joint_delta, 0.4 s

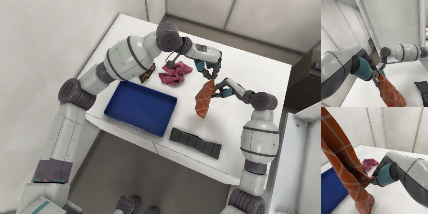R joints 84 29 -32 71 89 -75 7, 879 -117 971, -33 62 -72, 88 47 1, 0, tips 20 49 154, 25 67 156, 8 55 79. L joints 113 27 -60 79 102 -61 -13, 838 -74 1185, -3 -39 -92, -44 83 -34, 0, tips 21 -48 154, 25 -65 155, 9 -56 79. Torso joints 404. Base. Camera 404 -83 1847, 30 20 -93, 45 -89 -4

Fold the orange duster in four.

R508513500510486501497500t503521493i503480493m500500500 L496499502496514480479500t500490497i502511496m500500500 B500500500
